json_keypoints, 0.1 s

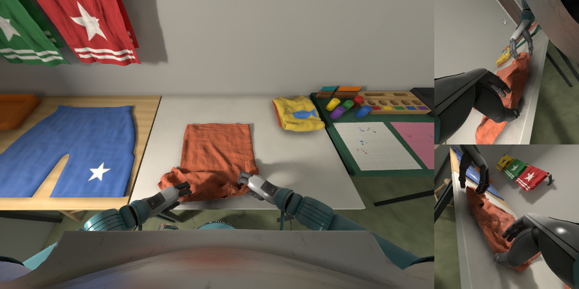R 297 -107 809, 27 26 -93, 65 66 38, 41, tips 15 19 125, 21 74 126, 4 75 125. L 258 123 810, 25 -27 -93, -63 69 -37, 41, tips 15 -19 124, 21 -75 126, 4 -75 125. Base. Head 0 57. Camera 139 0 1345, 54 0 -84, 0 -100 0
{"right": {"points": [264.6, -138.8, 920.0, 277.2, -127.0, 797.4, 316.9, -87.1, 820.4], "thumb": [15.2, 18.9, 124.5], "index": [20.9, 74.4, 125.5], "middle": [4.1, 74.9, 125.4]}, "left": {"points": [228.6, 155.9, 921.8, 239.2, 144.2, 799.0, 277.3, 102.4, 821.4], "thumb": [15.4, -19.0, 124.3], "index": [20.9, -74.9, 125.6], "middle": [3.9, -74.8, 125.4]}, "base": [0.0, 0.0, 0.000], "head": [0.000, 1.000]}

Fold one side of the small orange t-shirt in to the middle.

{"right": {"points": [263.6, -139.9, 920.0, 276.2, -127.9, 797.4, 315.8, -88.2, 820.4], "thumb": [15.5, 18.2, 124.2], "index": [20.9, 74.3, 125.9], "middle": [4.1, 74.0, 125.4]}, "left": {"points": [227.6, 156.9, 921.8, 238.4, 145.0, 799.1, 276.1, 103.6, 821.3], "thumb": [15.6, -18.8, 124.6], "index": [20.9, -74.8, 125.6], "middle": [3.4, -75.1, 125.0]}, "base": [0.0, -0.1, 0.000], "head": [-0.003, 1.000]}
